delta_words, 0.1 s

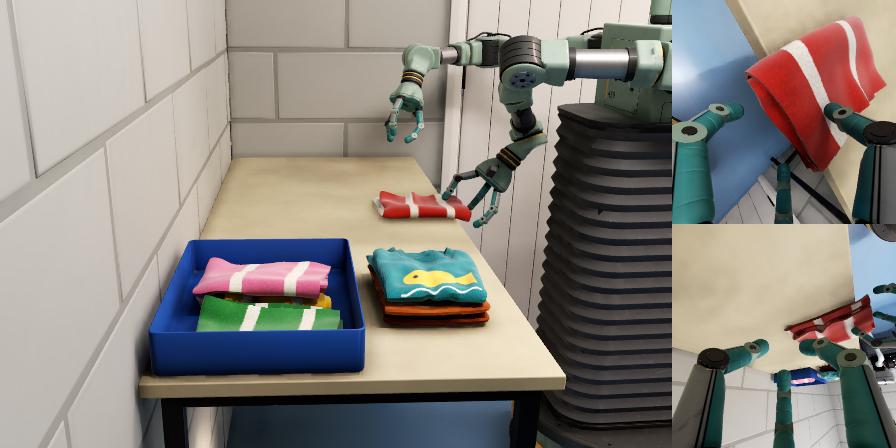R 170 356 1852, -26 82 -52, 55 -32 -78, 40, tips 0 -28 147, 24 14 147, -24 14 147. L 325 506 1652, -63 77 -6, -77 -63 -7, 100, tips 0 58 146, 50 -29 146, -51 -30 146. Base. Camera 506, 0 31 95, 100 -1 0

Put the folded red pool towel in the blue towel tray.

R right 0 open 1t500500500i500500500m500500500 L left 15 down 4 near 1 tipaway 0 close 1t500500500i500500500m500500500 B500500500
